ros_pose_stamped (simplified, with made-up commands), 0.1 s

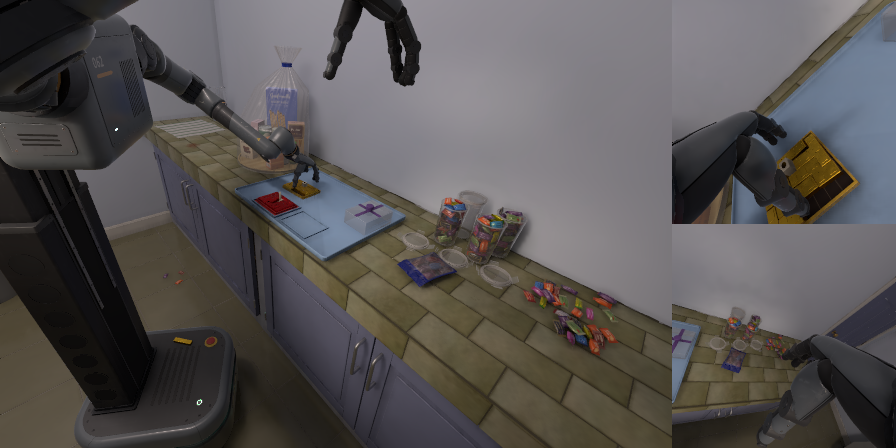R 566 -205 1292, 1 0 -100, 100 0 1, 96, tips 17 -11 123, 29 104 124, 6 105 125, -18 105 121. L 542 445 802, -1 6 -100, -86 -51 -2, 90, tips 17 6 123, 28 -100 125, 6 -100 125, -13 -40 66. Base. Camera 423 -712 1345, 19 82 -54, 98 -17 8
right_pose: {position: {x: 0.5663, y: -0.2048, z: 1.2915}, orientation: {x: 0.707, y: 0.707, z: 0.004, w: 0.003}}
right_gripper: {position: 0.0960}
right_thumb: {thumb_x: 0.0169, thumb_y: -0.0110, thumb_z: 0.1225}
right_index: {index_x: 0.0289, index_y: 0.1041, index_z: 0.1241}
right_middle: {middle_x: 0.0056, middle_y: 0.1048, middle_z: 0.1246}
right_ring: {ring_x: -0.0178, ring_y: 0.1047, ring_z: 0.1211}
left_pose: {position: {x: 0.5419, y: 0.4451, z: 0.8017}, orientation: {x: -0.868, y: 0.495, z: 0.020, w: 0.022}}
left_gripper: {position: 0.0895}
left_thumb: {thumb_x: 0.0168, thumb_y: 0.0060, thumb_z: 0.1232}
left_index: {index_x: 0.0284, index_y: -0.0999, index_z: 0.1247}
left_middle: {middle_x: 0.0056, middle_y: -0.1001, middle_z: 0.1248}
left_ring: {ring_x: -0.0131, ring_y: -0.0400, ring_z: 0.0664}
base: {forward: 0.0000, left: 0.0000, turn_left: 0.000}

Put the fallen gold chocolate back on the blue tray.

right_pose: {position: {x: 0.5663, y: -0.2049, z: 1.2915}, orientation: {x: 0.707, y: 0.707, z: 0.004, w: 0.002}}
right_thumb: {thumb_x: 0.0170, thumb_y: -0.0113, thumb_z: 0.1233}
right_index: {index_x: 0.0289, index_y: 0.1040, index_z: 0.1242}
right_middle: {middle_x: 0.0056, middle_y: 0.1043, middle_z: 0.1251}
right_ring: {ring_x: -0.0180, ring_y: 0.1048, ring_z: 0.1211}
left_pose: {position: {x: 0.5469, y: 0.4369, z: 0.8022}, orientation: {x: -0.873, y: 0.488, z: 0.017, w: 0.018}}
left_gripper: {position: 0.0892}
left_thumb: {thumb_x: 0.0170, thumb_y: 0.0061, thumb_z: 0.1232}
left_index: {index_x: 0.0282, index_y: -0.1000, index_z: 0.1247}
left_middle: {middle_x: 0.0056, middle_y: -0.1005, middle_z: 0.1248}
left_ring: {ring_x: -0.0133, ring_y: -0.0400, ring_z: 0.0665}
